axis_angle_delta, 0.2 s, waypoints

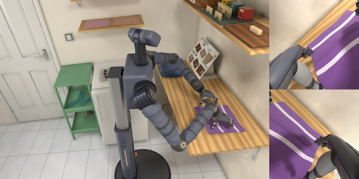R 574 -57 56, 4 -1 -100, 97 24 4, 96, tips 13 -10 123, 21 105 124, 4 107 125, -12 107 122, -28 104 103. L 539 163 56, 4 1 -100, -100 -6 -4, 96, tips 13 10 123, 21 -106 124, 4 -106 125, -12 -107 122, -28 -104 102. Base. Camera 110 -1043 1103, -9 80 -59, 100 6 -7

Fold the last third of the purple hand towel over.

right position: 1.8 -0.3 1.7; rotation: -0.01 -0.08 -1.00 0.5; thumb: 0.2 -0.1 0.0; index: 0.0 0.0 0.0; middle: 0.0 0.0 0.0; ring: 0.0 0.0 0.0; little: 0.0 0.1 0.0
left position: 1.7 0.5 1.6; rotation: 0.03 0.16 0.99 0.5; thumb: 0.1 0.1 0.0; index: 0.0 0.0 0.0; middle: 0.0 0.0 0.0; ring: 0.0 0.0 0.0; little: 0.0 0.0 0.0
base: 0.0 0.0 0.0
